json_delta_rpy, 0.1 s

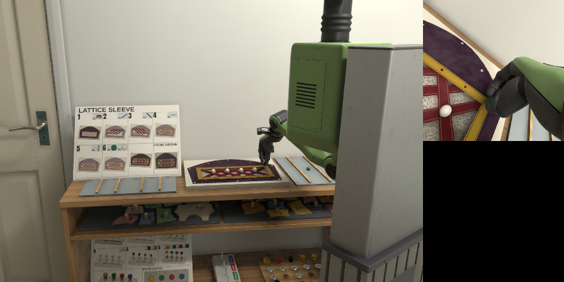R 556 -293 52, 3 -2 -100, 91 -41 4, 9, tips 15 35 124, 24 60 124, 6 58 126, -10 41 61. Base. Camera -500 738 548, 78 -56 -27, -58 -81 0

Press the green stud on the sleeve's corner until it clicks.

{"arm": {"position": {"x": -0.4, "y": -0.9, "z": 2.8}, "rotation": {"roll": 0.0, "pitch": -0.1, "yaw": -0.3}, "grip": 0.17, "thumb": {"thumb_x": 0.0, "thumb_y": -2.8, "thumb_z": 0.0}, "index": {"index_x": 0.0, "index_y": 2.4, "index_z": 0.0}, "middle": {"middle_x": 0.0, "middle_y": 3.3, "middle_z": 0.0}}}
